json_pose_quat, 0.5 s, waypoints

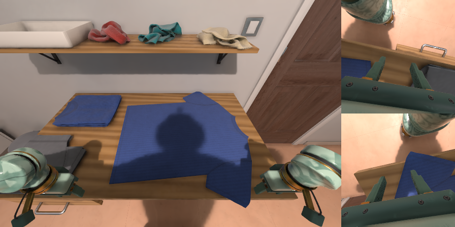R 280 -335 843, 0 0 -100, 0 100 0, 60. L 273 342 841, -1 0 -100, 0 100 0, 60. Base. Head 0 45. Camera 166 0 1331, 71 0 -70, 0 -100 0
{"right": {"position": [0.280, -0.335, 0.843], "rotation": [0.002, 0.000, 1.000, 0.001], "gripper": 0.060}, "left": {"position": [0.273, 0.342, 0.841], "rotation": [0.003, -0.002, -1.000, 0.002], "gripper": 0.060}, "base": [0.000, 0.000, 0.000], "head": [-0.001, 0.782]}

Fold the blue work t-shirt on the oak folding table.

{"right": {"position": [0.296, -0.276, 0.822], "rotation": [0.038, -0.031, 0.999, 0.000], "gripper": 0.057}, "left": {"position": [0.320, 0.259, 0.819], "rotation": [-0.047, 0.030, -0.998, 0.001], "gripper": 0.057}}
